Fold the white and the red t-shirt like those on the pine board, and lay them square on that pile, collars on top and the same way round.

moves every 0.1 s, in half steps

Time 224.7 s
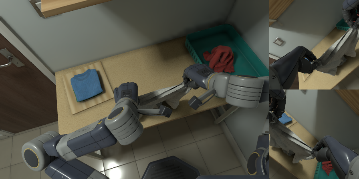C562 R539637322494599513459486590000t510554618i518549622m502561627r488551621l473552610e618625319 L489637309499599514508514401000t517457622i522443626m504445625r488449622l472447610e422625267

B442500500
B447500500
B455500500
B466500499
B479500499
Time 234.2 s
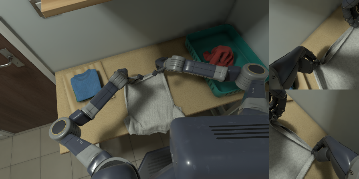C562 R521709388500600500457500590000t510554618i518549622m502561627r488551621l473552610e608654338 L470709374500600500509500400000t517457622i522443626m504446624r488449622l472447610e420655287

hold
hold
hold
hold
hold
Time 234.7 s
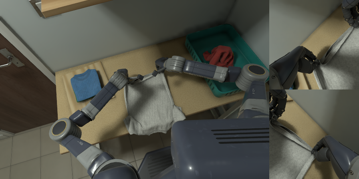C562 R521709388500600500457500590000t510554618i518549622m502561627r488551621l473552610e608654338 L470709374500600500509500400000t517457622i522443626m504446624r488449622l472447610e420655287

hold
hold
hold
hold
hold
R499500503 L499500503
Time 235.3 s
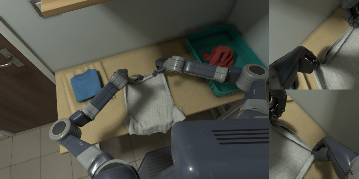C562 R521709387500600500457500590000t510554618i518549622m502561627r488551621l473552610e608654338 L470709374500600500509500400000t517457622i522443626m504446624r488449622l472447610e420655287

R498502508497500499500 L498502508497500499500
R496506514495500498500 L496506514496500500500
R497508520495500498500 L493506520494500501500
R495510523494500497500 L493508524493500499500
R495510528494502497500 L489510526492500498500
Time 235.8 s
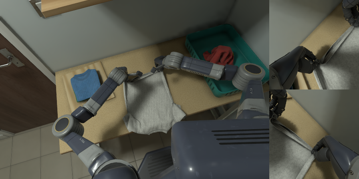C562 R520711392502600496457505590000t510554618i518549622m502561627r488551621l473552610e603654340 L469711379500600495509495400000t517457622i522443626m504446624r488449622l472447610e423654291

R495510528494502497500 L490512528493502499500
R495510528494500497500 L490510528493502499500
R496510525494500497500 L491510525493500499500
R497508520494502497500 L493508520494500501500
R499506514 L494506515496500500500
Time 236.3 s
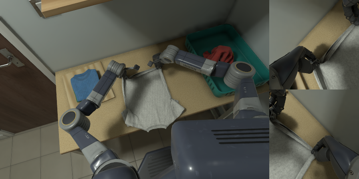C562 R518714399505599489459513590000t510554618i518549622m502561627r488551621l473552610e595653342 L466714386501599488508488401000t517457622i522443626m504446624r488449622l472447610e429654297

R499502510497500499500 L496502509497500499500
L499500503
R500498500
hold
hold
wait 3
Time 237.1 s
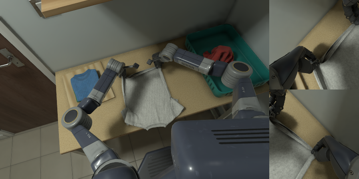C562 R518715401506599487459514590000t510554618i518549622m502561627r488551621l473552610e594653342 L465715387501599486508486401000t517457622i522443626m504446624r488449622l472447610e430654298

Le503494505
hold
hold
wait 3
Rt508516491i502490495m503486493r500501500l500501500 Lt500488495i498511496
Rt507504498i502496498m503490495r500503500l500503500 Lt499495498i498507497m500500499r500497500l500497500
